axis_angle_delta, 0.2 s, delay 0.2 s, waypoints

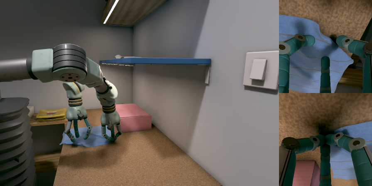R 580 -106 22, 14 15 -98, -68 73 2, 0, tips 0 -8 143, 7 3 143, -7 4 143. L 425 -77 44, 3 -6 -100, -81 -59 1, 43, tips 0 30 146, 25 -14 147, -25 -15 146. Base. Camera 354 -887 385, 42 89 -17, 90 -43 1

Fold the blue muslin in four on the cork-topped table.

right position: -0.1 -0.1 -0.1; gripper: 0.9; thumb: 0.0 1.5 -0.9; index: -2.1 -1.1 -1.6; middle: 2.1 -1.2 -1.6
left position: 1.1 3.1 -0.4; rotation: 0.19 -0.02 -0.98 9.7; gripper: 3.4; thumb: 0.0 -0.2 -0.1; index: -0.3 0.1 -0.1; middle: 0.2 0.2 -0.1
base: 0.1 0.0 0.0
